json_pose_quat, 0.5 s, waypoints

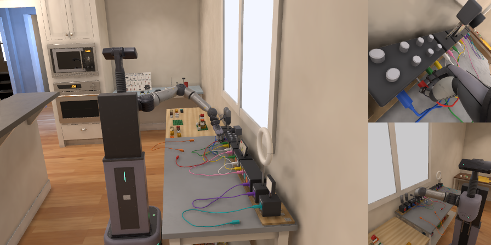R 5 -662 856, 20 -15 -97, -97 -16 -17, 8, tips 15 29 104, 19 50 106, 3 49 105, -10 43 101. Base. Camera -1903 -337 1582, 96 -4 -29, -5 -100 -4
{"arm": {"position": [0.005, -0.662, 0.856], "rotation": [0.008, -0.752, 0.647, -0.125], "gripper": 0.008, "thumb": [0.015, 0.029, 0.104], "index": [0.019, 0.050, 0.106], "middle": [0.003, 0.049, 0.105], "ring": [-0.010, 0.043, 0.101]}, "base": [0.000, 0.000, 0.000]}

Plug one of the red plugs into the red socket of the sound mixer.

{"arm": {"position": [0.007, -0.679, 0.857], "rotation": [0.007, -0.752, 0.647, -0.126], "gripper": 0.000, "thumb": [0.017, 0.057, 0.091], "index": [0.017, 0.032, 0.098], "middle": [0.004, 0.041, 0.102], "ring": [-0.010, 0.041, 0.101]}}
